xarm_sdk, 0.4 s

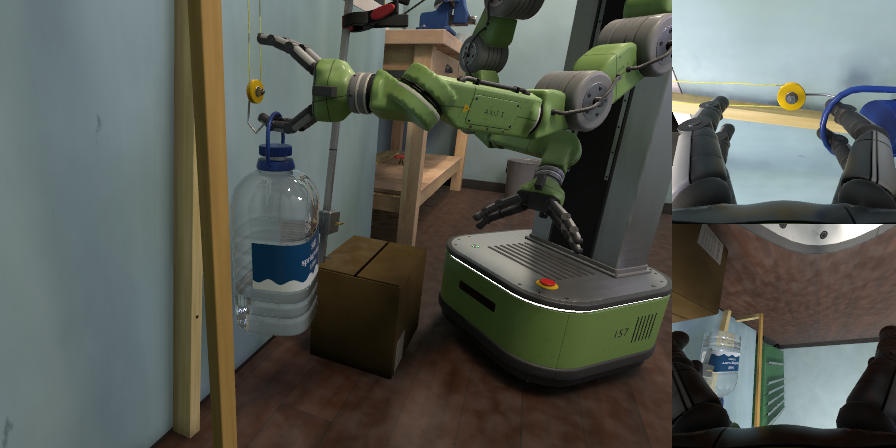R 243 126 374, 64 35 -69, -48 88 0, 126, tips 19 -101 127, 18 103 129, -18 103 128, -18 -102 129. L 767 49 656, 70 -71 2, 1 -2 -100, 108, tips 18 54 148, 18 -70 148, -18 -70 148, -18 49 144. Camera 922 765 657, -35 -89 -31, -94 35 4
right.set_servo_cartesian([243.4, 125.6, 374.0, 179.9, 46.5, -151.3])
right.set_gripper_position(850)
right.move_thumb(18.6, -101.3, 126.9)
right.move_index(18.4, 102.5, 128.8)
right.move_middle(-18.4, 102.5, 128.4)
right.move_ring(-18.4, -102.2, 128.6)
left.set_servo_cartesian([766.9, 48.9, 656.3, -88.8, -0.2, -135.5])
left.set_gripper_position(730)
left.move_thumb(18.2, 54.1, 148.0)
left.move_index(18.4, -70.2, 147.5)
left.move_middle(-18.4, -70.1, 147.6)
left.move_ring(-18.4, 49.3, 144.0)

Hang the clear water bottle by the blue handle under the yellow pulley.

right.set_servo_cartesian([243.1, 125.7, 374.4, 179.9, 46.6, -151.3])
right.move_thumb(18.6, -101.4, 126.8)
right.move_index(18.4, 102.4, 128.8)
right.move_middle(-18.4, 103.2, 127.6)
right.move_ring(-18.4, -102.0, 128.2)
left.set_servo_cartesian([776.1, 19.1, 663.4, -82.0, 0.1, -135.0])
left.set_gripper_position(629)
left.move_thumb(18.9, 46.0, 148.6)
left.move_index(18.4, -70.6, 147.4)
left.move_middle(-18.4, -70.4, 147.5)
left.move_ring(-18.4, 38.8, 144.3)
